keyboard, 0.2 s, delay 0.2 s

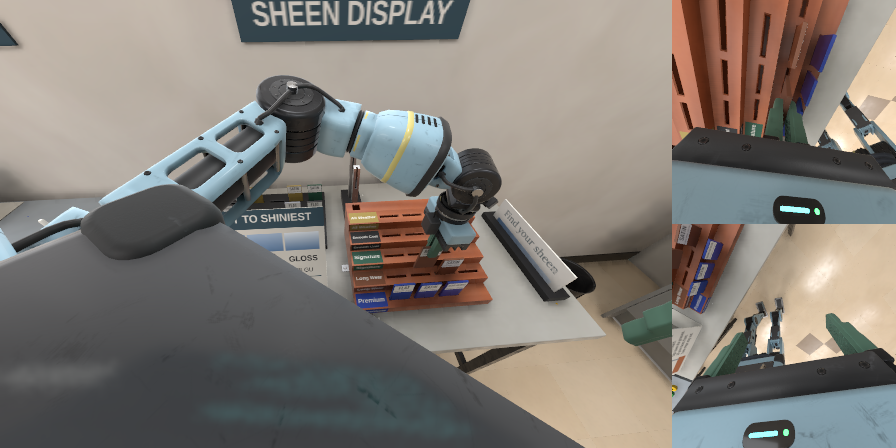R 363 245 42, 0 100 0, 84 0 -54, 110. L 225 428 312, -1 100 0, 9 0 -100, 5. Base. Head 33 47. Camera 589, 0 73 68, 100 0 0

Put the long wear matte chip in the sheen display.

L> f4 x5
